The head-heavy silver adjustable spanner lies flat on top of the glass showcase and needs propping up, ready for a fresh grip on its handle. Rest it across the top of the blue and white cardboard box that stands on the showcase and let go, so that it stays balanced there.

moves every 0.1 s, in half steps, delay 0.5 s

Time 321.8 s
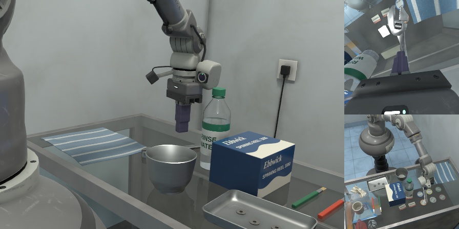C514 R513561473500600500446500584000e480459407

hold
hold
R490520501500500500540
R480540502500500500540
R476564502500502500540
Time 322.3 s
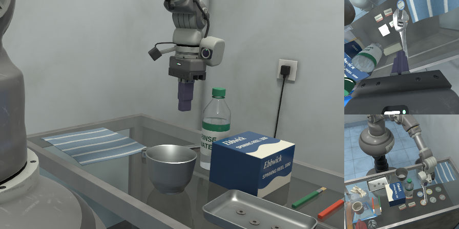C514 R513551472500600500444500583000e479454405

R479574504500502500540
R487568502500502500540
R493554500500502500520
R497532501
hold
hold
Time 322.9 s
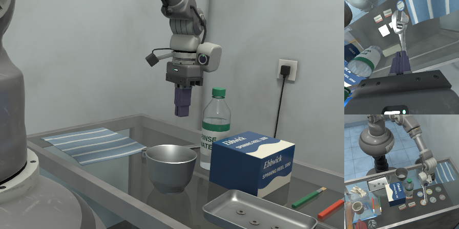C514 R511558473500600500444500583025e478459407

hold
hold
hold
R501520498
R501540498
